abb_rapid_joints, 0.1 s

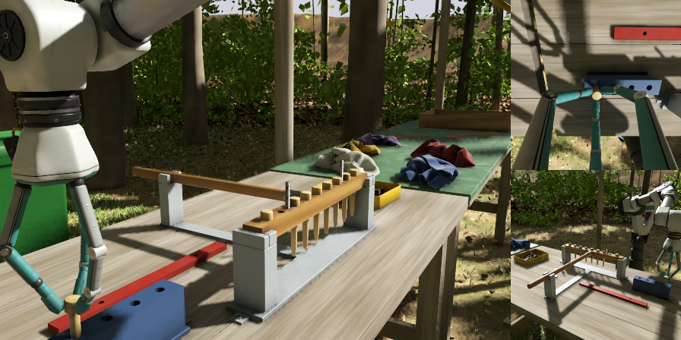R joints 117 -16 126 75 59 70 -55, 697 -311 116, 0 0 -100, -99 -14 0, 18, tips 0 -14 200, 14 8 199, -13 8 200. Torso joints 315. Base. Camera 636 206 369, -29 -93 -21, -95 30 -1
MoveAbsJ [117.0,-15.6,125.8,75.5,59.0,69.9,-55.3], vmax, fine, tool0;
g_MoveTo 17.6;
Set_thumb [0.0,-14.0,199.6];
Set_index [14.3,8.5,199.3];
Set_middle [-13.0,7.6,199.7];
Set_torso [315.1];
Set_base [0.0,0.0,0.0];

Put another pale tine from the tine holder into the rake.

MoveAbsJ [117.8,-15.7,125.4,75.4,58.6,70.8,-55.1], vmax, fine, tool0;
g_MoveTo 1.9;
Set_thumb [0.0,-10.2,199.4];
Set_index [11.6,6.6,199.1];
Set_middle [-9.8,5.7,199.4];
Set_base [0.0,-0.1,0.0];
